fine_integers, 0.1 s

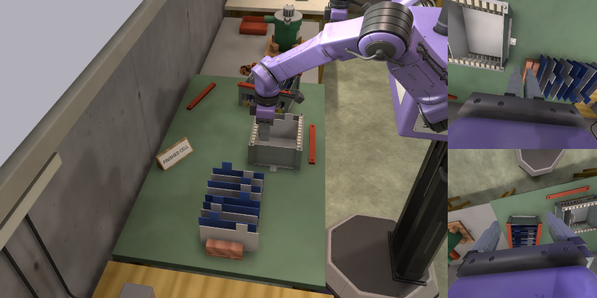R 320 -240 292, 0 0 -100, 0 100 0, 94. L 498 183 182, 0 0 -100, -3 100 0, 13. Base. Camera 406 1103 944, 17 -73 -66, -98 -21 -2
31984,-23952,29167,2,-31403,-25,9400,49758,18273,18235,-489,31406,-49,1283,0,0,0

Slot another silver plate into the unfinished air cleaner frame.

31968,-23979,29175,1,-31404,-13,9400,51645,24944,18024,-626,31404,-48,1283,0,0,3
